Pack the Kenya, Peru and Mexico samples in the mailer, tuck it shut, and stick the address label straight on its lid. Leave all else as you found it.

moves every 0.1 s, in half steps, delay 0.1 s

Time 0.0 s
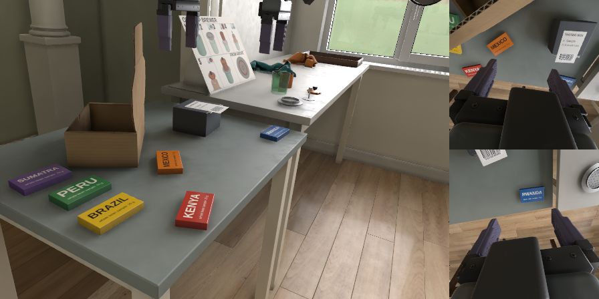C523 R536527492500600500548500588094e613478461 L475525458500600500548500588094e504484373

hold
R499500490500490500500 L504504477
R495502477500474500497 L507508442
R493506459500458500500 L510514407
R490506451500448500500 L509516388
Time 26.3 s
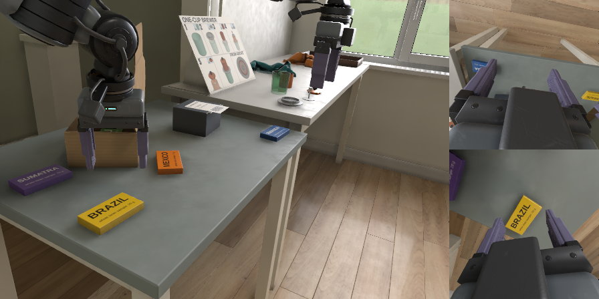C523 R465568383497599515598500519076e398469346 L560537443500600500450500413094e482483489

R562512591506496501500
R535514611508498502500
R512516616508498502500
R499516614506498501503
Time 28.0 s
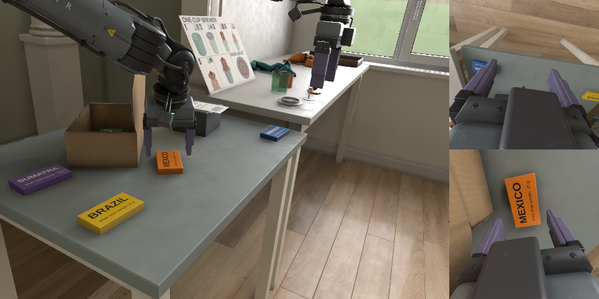C523 R475582425494597524597500523076e419484363 L560537443500600500450500413094e482483489

R498530508
R499508502
hold
R499500497500500500474
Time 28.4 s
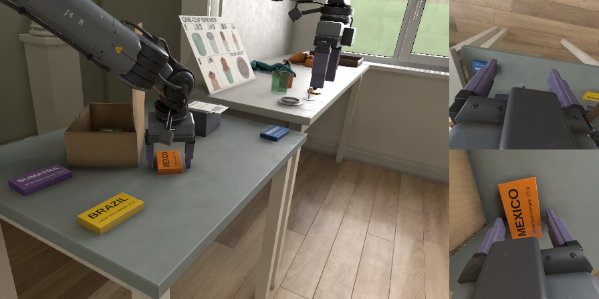C523 R474588427495597524597500523076e421484364 L560537443500600500450500413094e482483489

hold
hold
hold
hold
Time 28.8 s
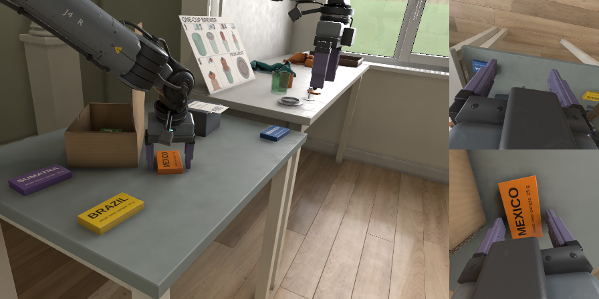C523 R475588426495597524597500522066e421484364 L560537443500600500450500413094e482483489

hold
hold
hold
R500500500500500500493
R500500500500500500504
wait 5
R502466492500500500490
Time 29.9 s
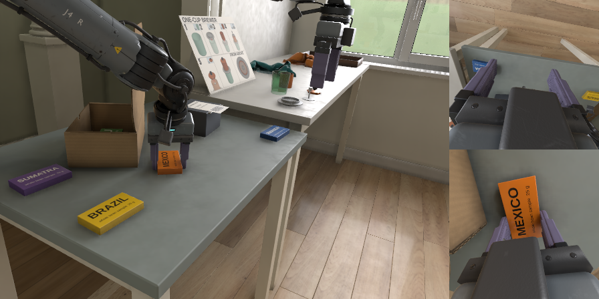C523 R474588426495597524597500523055e421484364 L560537443500600500450500413094e482483489

R504430484
R504406477
R506396469
R509410446e445474500
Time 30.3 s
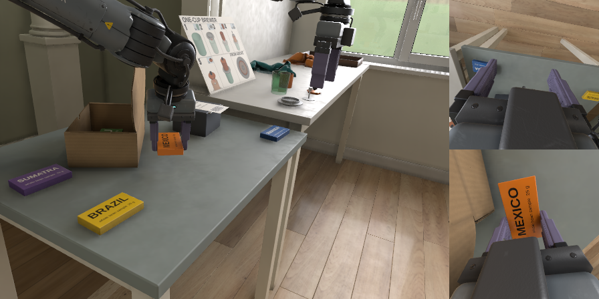C523 R475569421495597524597500522054e412480359 L560537443500600500450500413094e482483489

R512438420e444474524
R512470399e453476545
R505494387500502500500
R480502386
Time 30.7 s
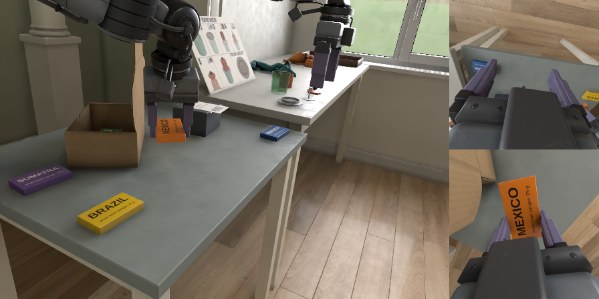C523 R478560400495597524598499522054e401475367 L560537443500600500450500413094e482483488

R452504396499504502500
R422502425e444460490
R400502459e424438463
R392502502500502500500e420422451
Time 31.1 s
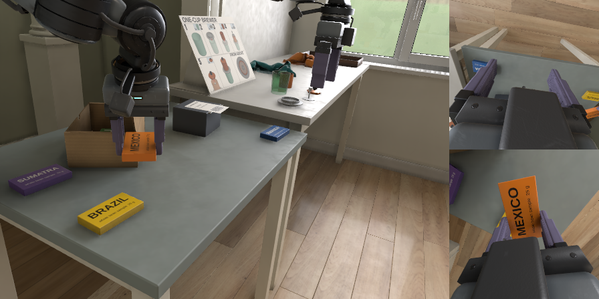C523 R462561384495597524598500520054e390466366 L560537443500600500450500413094e482483488

R399500538e430422457
R420500575498502499500e450438475
R441502600498504499500e472462494
R457502611e490488510
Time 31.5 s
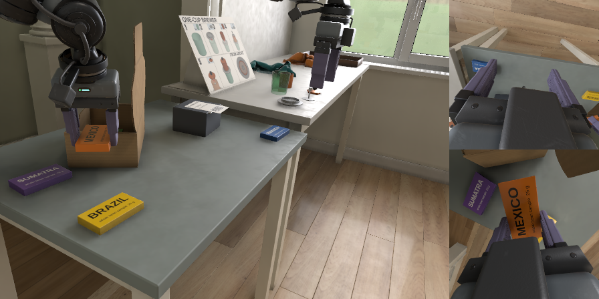C523 R443561398496597524598500518054e378453361 L560537443500600500450500413094e482483489

R470500613500502500500e502506526
R478500615e510516540
R481502617500504500500e515518552
R481502617e518518562
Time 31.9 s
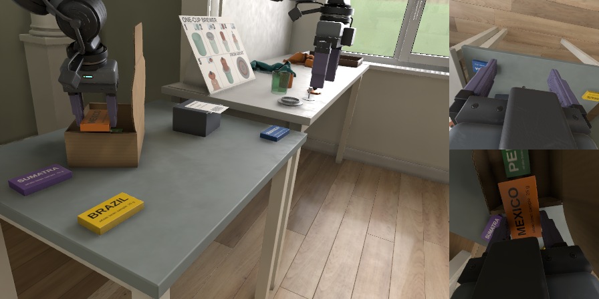C523 R437562424496597524599500516054e380455369 L560537443500600500450500413094e482483489

R481500610e519516565
R485500590
R488500567500502500500
R494500536
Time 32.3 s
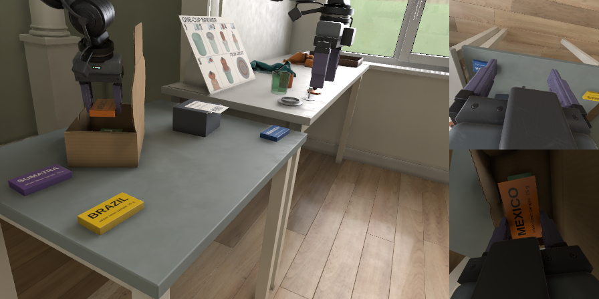C523 R433562445497597524599500515054e384458381 L560537443500600500450500413094e482483489

hold
hold
hold
R500526500
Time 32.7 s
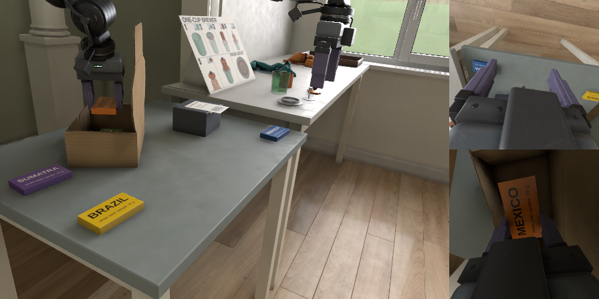C523 R433562446496597524599500515054e384458382 L560537443500600500450500413094e482483489

R503552499500500500504
R505560498
R503556499
R501550498
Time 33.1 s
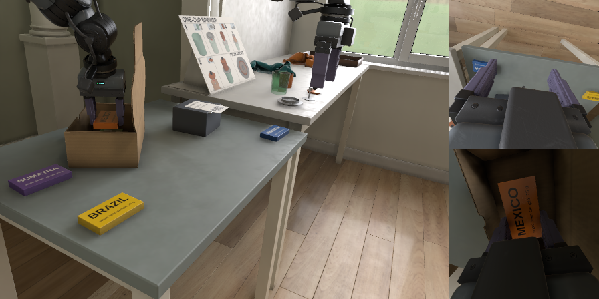C523 R434574446497597524599500515054e389463384 L560537443500600500450500413094e482483489

R501538498
R501522498
R498506499500500500518
hold
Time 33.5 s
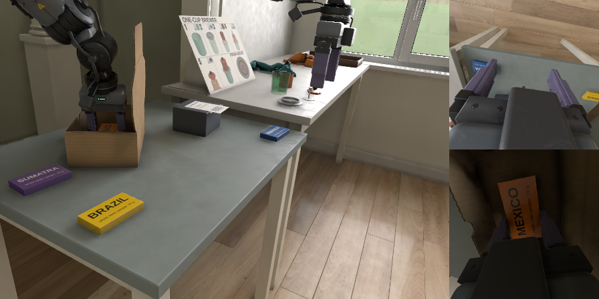C523 R434580446497597524599500515069e391465385 L560537443500600500450500413094e482483489

hold
hold
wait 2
R500472500
R500442500e472474494
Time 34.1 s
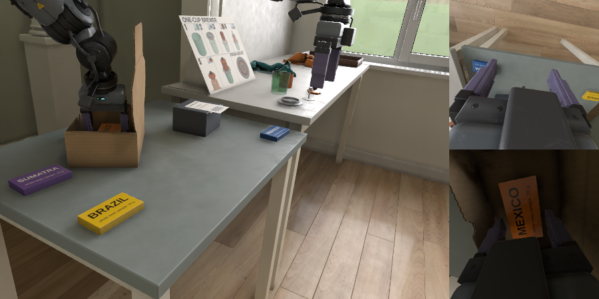C523 R434579445497597524599500515073e390464384 L560537443500600500450500413094e482483489

R492422498
R481418494496500500478
R452452478480500498500
R427492467466500495467
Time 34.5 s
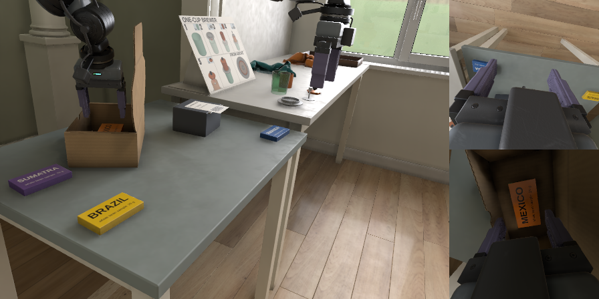C523 R431562444497598521599500515073e383457382 L560537443500600500450500413094e482483489

R430508470469500494500e496492511
R449510477477500496500
R475508484485500499500
R491502495
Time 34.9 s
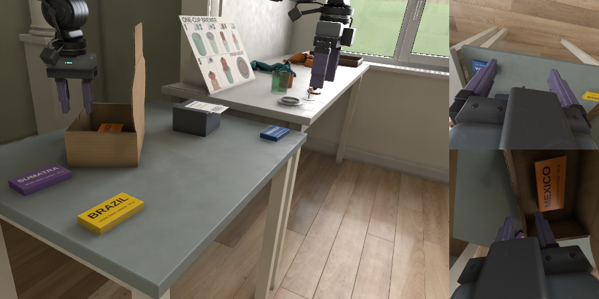C523 R417564438500600501599500515040e382455384 L560537443500600500450500413094e482483489

hold
hold
hold
hold
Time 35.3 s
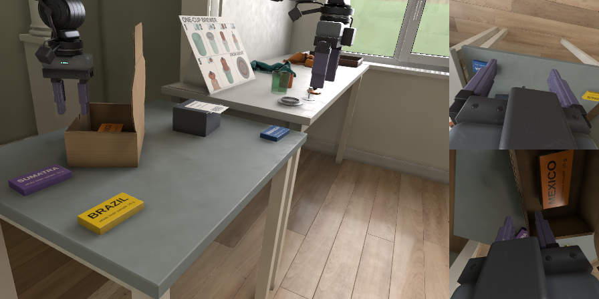C523 R417564438500600500599500515040e382455384 L560537443500600500450500413094e482483489

R501528498
R499554497500498500490
R502558496
R503548499
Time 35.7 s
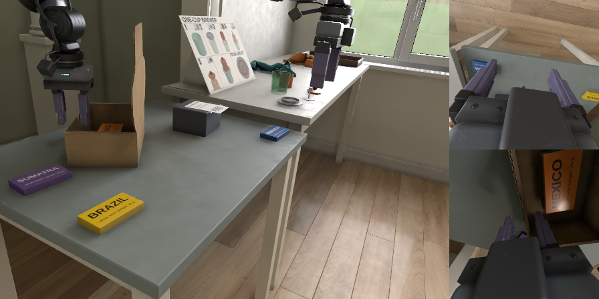C523 R417573437500600500599500516035e386459385 L560537443500600500450500413094e482483489

R500526500
R500508500
hold
R500500500500500500470
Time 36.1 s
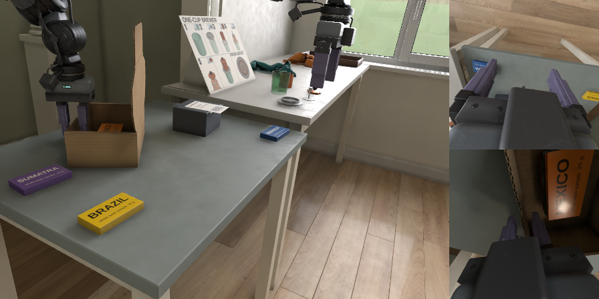C523 R417576437500600500599500516030e387460386 L560537443500600500450500413094e482483489

hold
hold
hold
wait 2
R524498490500510500500
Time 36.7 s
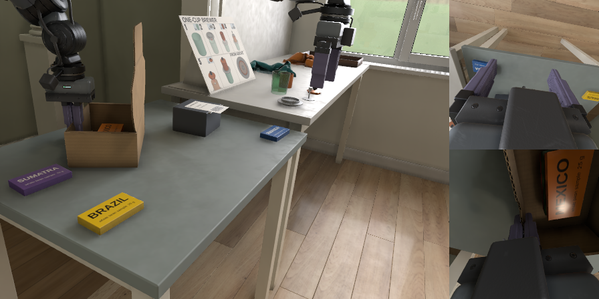C523 R417576437500600500599500515007e387460386 L560537443500600500450500413094e482483489

R548498479500520500500
R561500472500524500500
R561502472500524500500
R560500474500524500500
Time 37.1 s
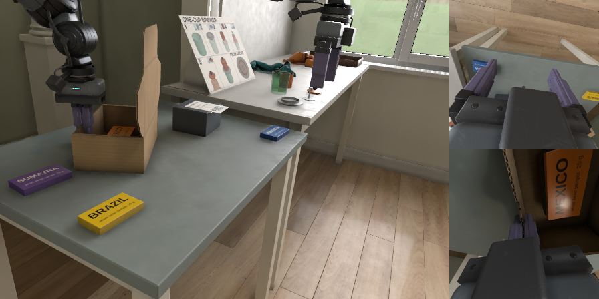C523 R427576433500600500600500501007e389462386 L560537443500600500450500413094e482483489

R559500475501524498500
R559500475501524498500
R558500477500522500500
R560500478500522500500
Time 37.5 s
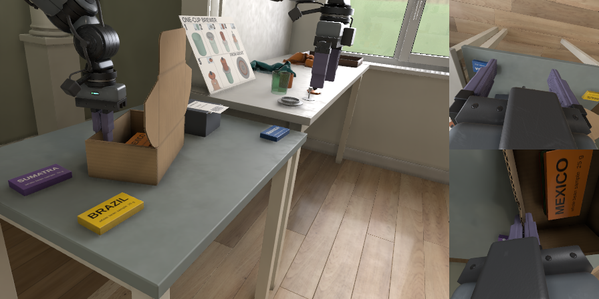C523 R440576427500600500598500482007e392464387 L560537443500600500450500413094e482483489

R559500475500522500500
R559498475500522500500
R555498478500520500500
R535500487501512498500
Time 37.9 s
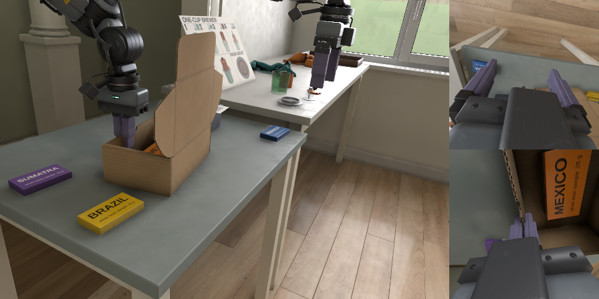C523 R454576422500600500594500466007e396468390 L560537443500600500450500413094e482483489

R509500496501504498523
R497500501
R497500501500500500500
hold
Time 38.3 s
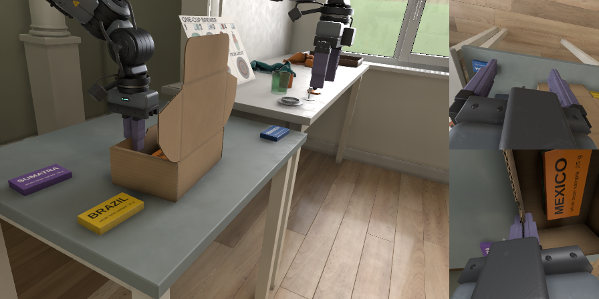C523 R456576421500600500593500463009e397468390 L560537443500600500450500413094e482483489

hold
hold
hold
hold
R500494500 L500496500
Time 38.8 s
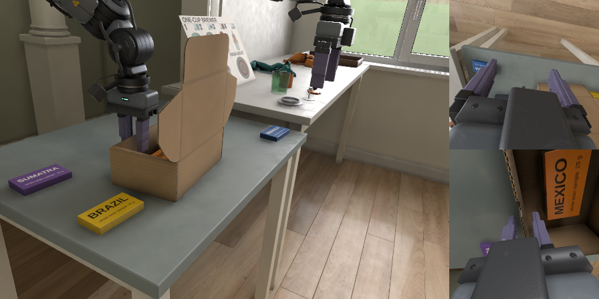C523 R456576421500600500593500463030e397468390 L560537443500600500450500413094e482483489

R500482500e501480503 L500482500e500482500
R500466500e501462503 L500466500e500464500
R500456500e499456502 L500456500e500456500
R500454500e498458499 L500454500e500460500
